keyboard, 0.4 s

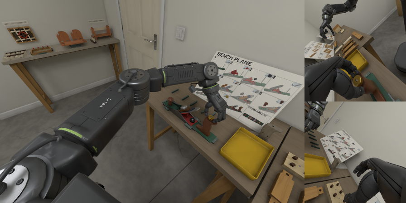R 528 335 65, 11 91 41, 25 -42 87, 52, tips 11 7 104, 18 72 105, 3 72 105, -8 31 50, -17 32 45. L 261 407 346, 0 100 0, -60 0 80, 30, tips 12 -18 104, 20 -61 105, 5 -61 105, -8 -34 55, -18 -33 50. Base. Camera 1377, 0 67 74, 100 0 0

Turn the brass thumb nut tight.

R> x1 L> w1 q21 index 0 1 0
